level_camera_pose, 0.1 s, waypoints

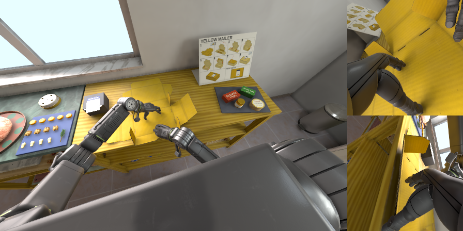R -50 596 255, 4 90 44, -98 -5 20, 81, tips 18 -16 101, 18 89 104, 3 89 105, -11 90 102, -24 88 86. L -133 618 387, 2 100 2, -86 3 -51, 81, tips 13 7 103, 20 -89 104, 4 -91 106, -8 -33 55, -18 -33 50. Base. Head -17 58. Camera 631, 0 85 53, 100 0 0
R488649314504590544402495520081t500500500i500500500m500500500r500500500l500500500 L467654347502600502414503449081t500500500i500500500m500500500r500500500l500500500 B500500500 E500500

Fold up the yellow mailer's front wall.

R486647318516595528403510523077t487512503l500501500 L466658346499600499414498450070t502499501m503515502r500500499l500500499 B500499500 E499499
